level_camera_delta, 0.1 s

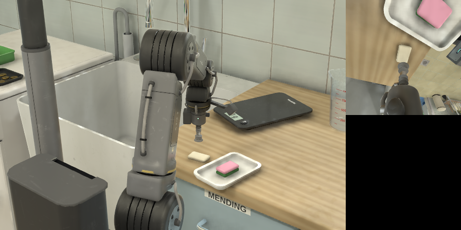R 54 731 1411, 0 100 0, -11 0 -99, 40. Camera 789, -1 42 91, 100 2 0

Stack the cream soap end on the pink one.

R500506500500500500500
